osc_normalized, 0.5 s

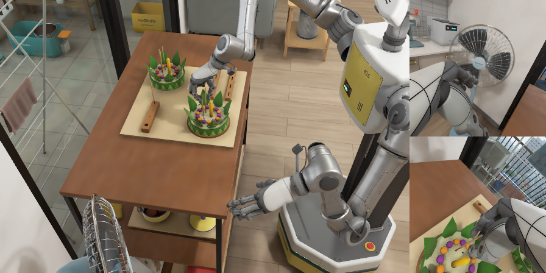R 643 -172 165, -5 1 -100, 100 -8 -5, 15, tips 16 35 134, 26 66 136, 7 67 135, -10 43 71. L 601 341 228, 50 -53 -68, -78 -62 -9, 104, tips 9 10 133, 25 -112 135, 7 -113 135, -11 -113 131. Camera 793 961 1155, -9 -68 -73, -99 16 -3

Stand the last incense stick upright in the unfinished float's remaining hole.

[-0.071, 0.019, -0.005, 0.000, 0.000, 0.000, 0.70, 0.000, 0.000, 0.000, 0.000, 0.000, 0.000, 0.000, 0.000, 0.000, 0.000, 0.000, 0.000, 0.000, 0.000, 0.000, 0.000, 0.000, 0.000, -1.00, 0.000, 0.000, 0.000, 0.000, 0.000, 0.000, 0.000, 0.000, 0.000, 0.000, 0.000, 0.000]
